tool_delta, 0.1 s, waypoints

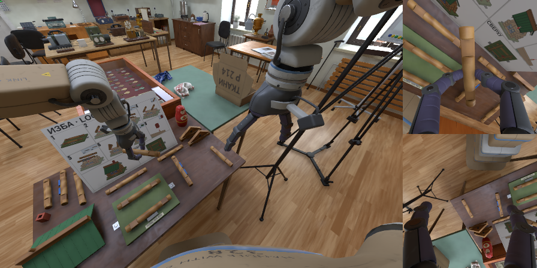R 135 253 219, 0 100 0, -98 0 -22, 126, tips 0 -74 146, 0 74 147. L -236 435 325, 0 99 14, 13 -14 98, 16, tips 0 15 145, 0 -17 146. Base. Head -13 46. Camera 593, 0 72 69, 100 0 0

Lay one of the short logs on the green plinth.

R501500499500500500500 L500499500500500500485t500488495i500518492 B509500489
